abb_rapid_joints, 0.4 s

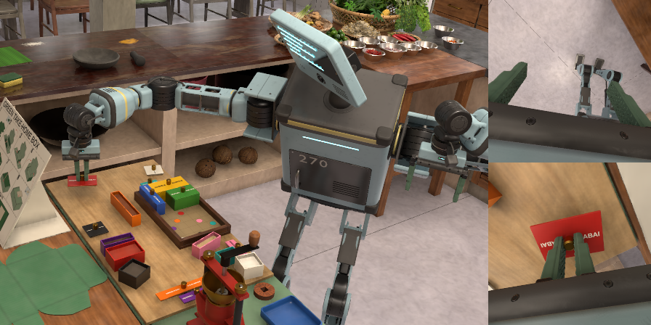R joints 108 88 -79 67 -91 89 -53, 389 -719 872, -2 -1 -100, 55 -84 0, 13. L joints 151 66 -81 123 -58 112 -116, 355 305 1104, 1 0 -100, 0 -100 0, 110. Torso joints 361. Base. Camera 1802 228 1875, -84 -25 -48, -33 94 9
T_ROB_R: MoveAbsJ [108.0,87.6,-79.2,67.4,-90.6,89.3,-53.4], vmax, fine, tool0;
T_ROB_R: g_MoveTo 13.4;
T_ROB_L: MoveAbsJ [150.9,66.1,-81.4,122.5,-58.2,112.4,-116.0], vmax, fine, tool0;
T_ROB_L: g_MoveTo 110.0;
Set_torso [361.1];
Set_base [0.0,0.0,0.0];

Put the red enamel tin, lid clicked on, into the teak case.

T_ROB_R: MoveAbsJ [118.5,80.0,-84.6,73.8,-92.0,94.2,-45.3], vmax, fine, tool0;
T_ROB_R: g_MoveTo 0.4;
T_ROB_L: MoveAbsJ [151.0,66.1,-81.3,122.5,-58.2,112.4,-116.1], vmax, fine, tool0;
